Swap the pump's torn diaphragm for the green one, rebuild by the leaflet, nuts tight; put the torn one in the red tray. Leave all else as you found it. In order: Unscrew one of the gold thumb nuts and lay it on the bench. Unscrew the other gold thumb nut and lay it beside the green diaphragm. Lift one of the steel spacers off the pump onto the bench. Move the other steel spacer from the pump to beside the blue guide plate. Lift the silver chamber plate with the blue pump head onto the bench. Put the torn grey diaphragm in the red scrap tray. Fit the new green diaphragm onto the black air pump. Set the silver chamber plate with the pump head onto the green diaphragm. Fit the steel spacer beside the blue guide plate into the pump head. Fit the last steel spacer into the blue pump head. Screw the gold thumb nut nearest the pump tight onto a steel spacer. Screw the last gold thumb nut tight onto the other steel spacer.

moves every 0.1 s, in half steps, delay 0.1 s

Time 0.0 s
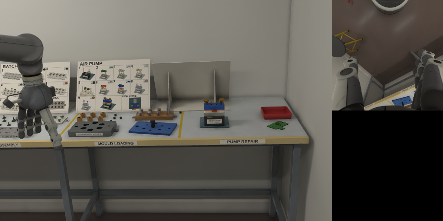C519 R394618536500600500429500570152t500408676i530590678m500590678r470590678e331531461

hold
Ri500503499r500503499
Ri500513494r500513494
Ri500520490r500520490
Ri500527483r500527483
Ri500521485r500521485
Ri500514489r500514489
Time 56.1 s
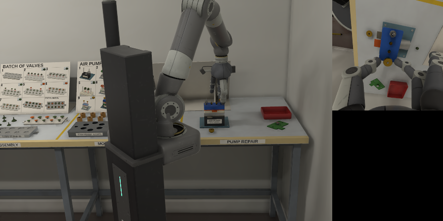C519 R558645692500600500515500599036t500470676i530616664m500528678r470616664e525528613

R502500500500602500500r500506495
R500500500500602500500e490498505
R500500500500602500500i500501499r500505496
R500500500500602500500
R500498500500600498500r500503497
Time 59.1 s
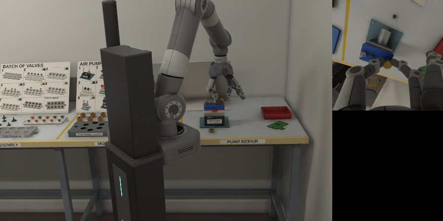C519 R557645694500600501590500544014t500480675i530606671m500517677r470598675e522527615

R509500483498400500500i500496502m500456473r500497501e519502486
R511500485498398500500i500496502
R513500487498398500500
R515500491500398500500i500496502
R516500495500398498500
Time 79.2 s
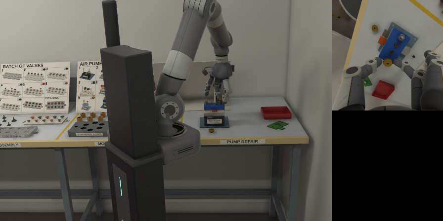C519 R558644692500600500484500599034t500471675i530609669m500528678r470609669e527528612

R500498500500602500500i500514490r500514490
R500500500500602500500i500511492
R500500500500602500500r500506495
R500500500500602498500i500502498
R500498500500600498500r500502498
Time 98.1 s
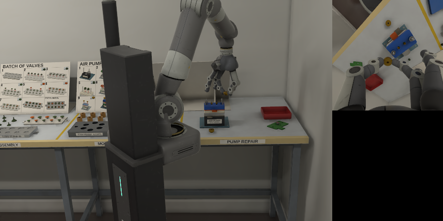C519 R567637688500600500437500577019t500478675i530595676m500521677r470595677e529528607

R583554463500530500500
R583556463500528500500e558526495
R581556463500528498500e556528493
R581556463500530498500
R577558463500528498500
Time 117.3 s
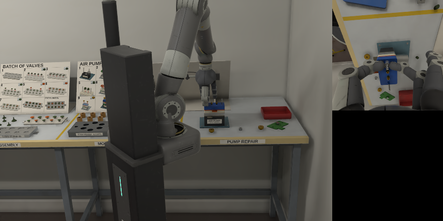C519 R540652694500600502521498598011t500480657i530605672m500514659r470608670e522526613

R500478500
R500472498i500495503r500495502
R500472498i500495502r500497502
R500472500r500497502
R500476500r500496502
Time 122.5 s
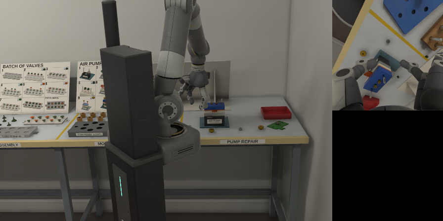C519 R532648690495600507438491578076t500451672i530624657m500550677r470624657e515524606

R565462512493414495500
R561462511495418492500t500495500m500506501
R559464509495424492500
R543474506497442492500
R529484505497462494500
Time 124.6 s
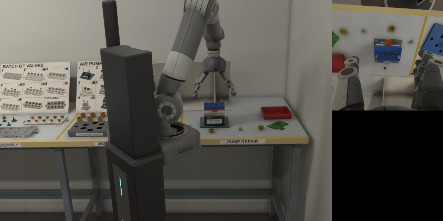C519 R549638693500600499400500508152t500410677i530588678m500588678r470589679e529528606

R500538498t500509499i500489499m500489499r500490499
R500550500t500508499i500489499m500489499r500490499
R498556500t500507500i500488500m500489500r500489500
R500556500t500507500i500494500m500495500r500495500
R500548500t500507500i500496500m500496500r500495500
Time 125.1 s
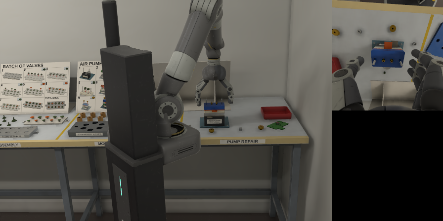C519 R549650693499600499400500508121t500424676i530568678m500569678r470570678e536532610

R500540498i500499500m500499500r500500499
R500530498t500499500i500496500m500496500r500497500
R500522500t500499499i500499500m500498500
R498512500t500501500i500498501
Rt500509501i500496501m500496501r500495501
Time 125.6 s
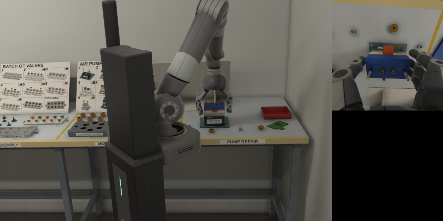C519 R549659693500600499400500508114t500428676i530565678m500565678r470567678e540534613

Rt500502500i500499500m500499500r500499500
Rt500507500i500496500m500496500r500497500
Rt500503500i500496500m500496500r500496500
Rt500503500i500495500m500495500
Rt500503500i500495500m500495500r500496500
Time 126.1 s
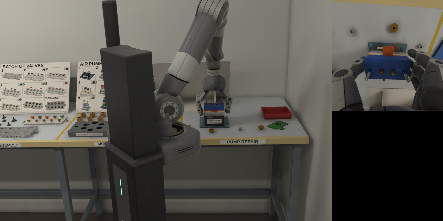C519 R549659693500600499400500508103t500435676i530560678m500561678r470562678e540534612

Ri500495500m500495500r500496500
Rt500504500i500495500m500495500r500496500
R502500500t500504500i500501500m500501500r500496500
Rt500504500i500501500m500501500r500496500
Rt500501500i500499500m500499500r500499500
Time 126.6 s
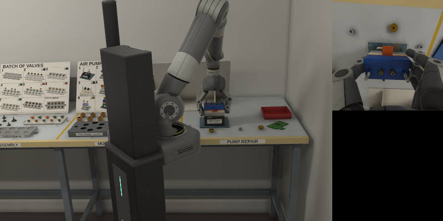C519 R549659693500600499400500508097t500438676i530558678m500558678r470558678e540534612

Rt500506500i500494500m500494500r500496500
Rt500513500i500490500m500490500r500493500
Rt500516499i500490500m500489500r500491500
hold
Rt500516499i500490500m500489500r500490500
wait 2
R500486500
R500472500
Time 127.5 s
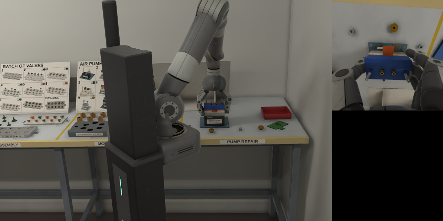C519 R549659693499600499400500508093t500440676i530556678m500556678r470556678e540534612

R500460500
R500456500
R500452500
R500452500
R500454500
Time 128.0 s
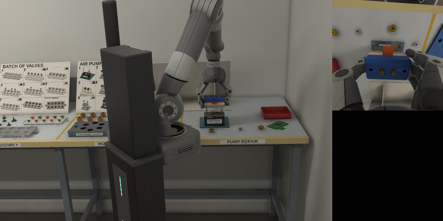C519 R549647693500600500400500508093t500440676i530555678m500556678r470556678e533530608

R502458500
R502460500
R500466500
R500480500
hold
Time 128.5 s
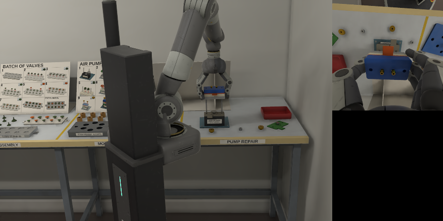C519 R549638693500600499400500508093t500440676i530555678m500556678r470556678e528528606

hold
R510492501
R526488500
R552492499
R578496501
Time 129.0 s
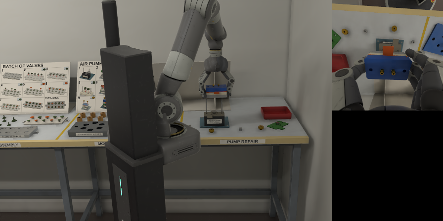C519 R555637693500600499400500508093t500440676i530555678m500556678r470556678e531529606

R593498502
R596500499
R594502500
R591506502
R578516501
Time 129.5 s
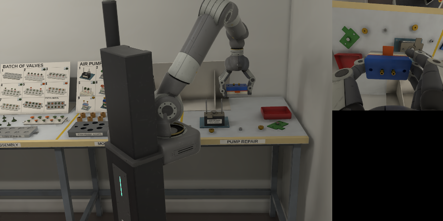C519 R581638694499600499400499508093t500440676i530555678m500556678r470556678e545536608

R564530500
R548546500
R534560499
R518576500
R506586499e539534507
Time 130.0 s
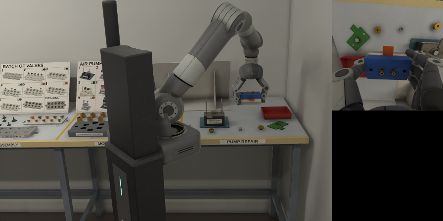C519 R593653694499600499400499508093t500440676i530555678m500556678r470556678e556545611

R500586500e537536507
R500580498e529532511
R498560498
R498536500
R498520498
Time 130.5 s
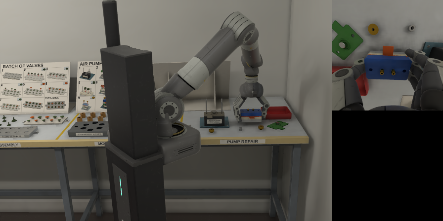C519 R593672694499600499400500508093t500440676i530555678m500556678r470556678e564553614

R498516500t500513500i500493500m500493500r500494500
R498508500t500504500i500498500m500498500r500498500
Rt500499500i500501500m500501500r500501500
Rt500498500i500502500m500502500r500502500
Rt500497500i500504500m500504500r500504500
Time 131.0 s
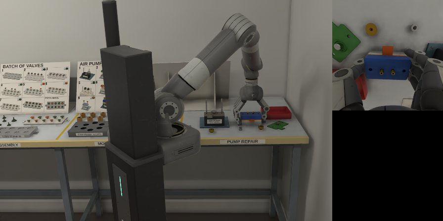C519 R593674693499600500400499508096t500438676i530556678m500557678r470557678e565554614

Rt500497500i500505500m500505500r500505500
Rt500493500i500511500m500510500r500510500
Rm500507500r500511500
Rt500497500i500505500r500509500
Rr500506500
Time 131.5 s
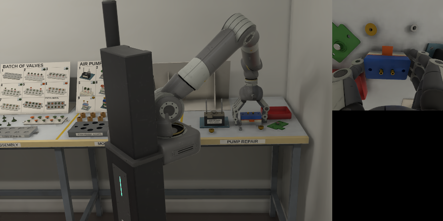C519 R593674693499600499400499508111t500431676i530567679m500566678r470568678e564554614

Rr500502500
Rr500497500
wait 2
R502486500r500498500
R502468500
R500442500
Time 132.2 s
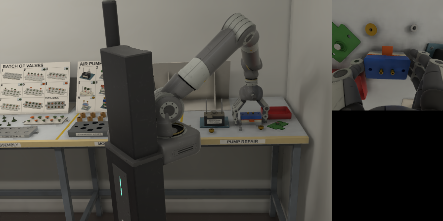C519 R593672693500600499400500508111t500432676i530567679m500566678r470567678e563552614

R498424502
R496414502
R491416507500504500500
R477428514500512500500
R460444524498518502500
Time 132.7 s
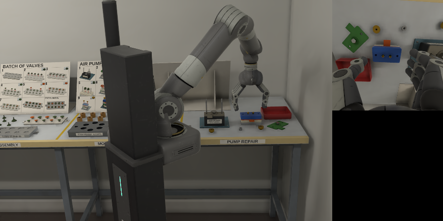C519 R592651695500600500401500511111t500432676i530567679m500566678r470566678e554543611

R443462531498524500500
R429474536500532500500
R420482529500536500500
R417486515500538500500e462476505
R415486495500538500500
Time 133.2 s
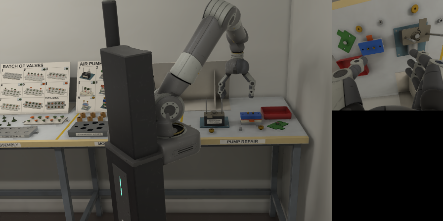C519 R573642702500600500408500538111t500432676i530567679m500566678r470566678e543537615

R416484477500536502500
R421486467500534502500
R430488462500532502500
R447492469500524502500
R464494479498516500500
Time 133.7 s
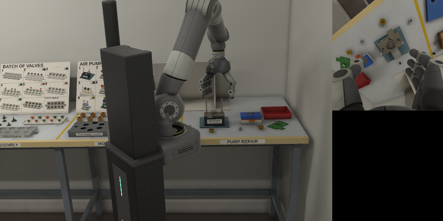C519 R552639695500600500425500566111t500432676i530567679m500566678r470566678e525527609

R483498491498508502500
hold
hold
hold
hold
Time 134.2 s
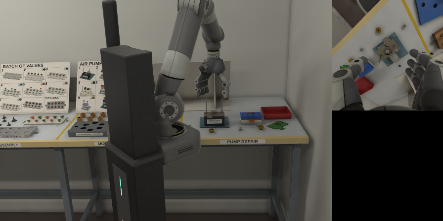C519 R549638693499600499429500570111t500432676i530567679m500566678r470566678e523526609

Rt500496501i500509499m500504501r500509500
Rt500488502i500529495m500512501r500523497
Rt500481501i500543488m500519500r500539491
Rt500484500i500542483m500518499r500548479
Rt500487498i500527485m500512499r500533483
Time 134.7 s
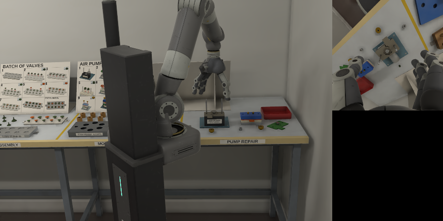C519 R549638693499600499429500570148t500415678i530609668m500586679r470607670e523526609

Rr500517488
Ri500507494r500505495
Ri500505496r500502498
Rt500504500m500495500
R500504498t500512500m500488500
